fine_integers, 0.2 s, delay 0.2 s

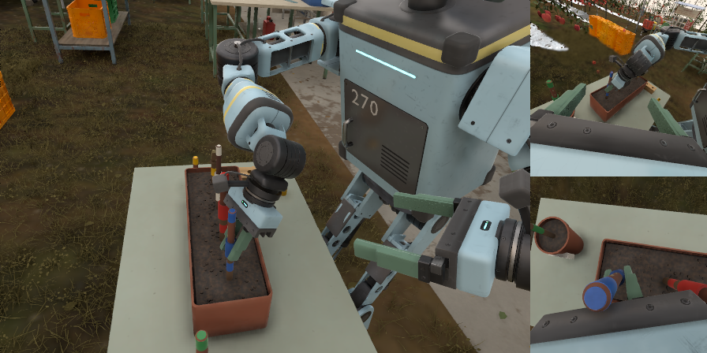R 509 90 198, 44 5 -90, 11 -99 0, 21. L 396 304 419, 36 -87 -35, -92 -38 1, 110. Base. Camera 701 493 706, -43 -69 -59, -88 47 9
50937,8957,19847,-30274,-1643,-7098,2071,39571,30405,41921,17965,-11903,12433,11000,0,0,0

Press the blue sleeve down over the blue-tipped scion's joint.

50933,8955,19546,-30285,-1639,-7080,3770,39700,30492,41935,17960,-11896,12433,11000,9,7,2
